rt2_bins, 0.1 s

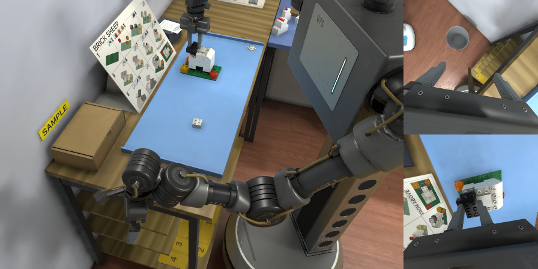R 346 -570 134, 0 -1 -100, -88 48 -1, 31. L 642 162 112, 25 1 -97, 1 -100 -1, 110. Base. Camera 562 614 927, -14 -65 -75, -98 18 3

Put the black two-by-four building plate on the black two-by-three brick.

0 128 128 128 128 128 128 156 128 128 128 128 128 128 0 128 128 128
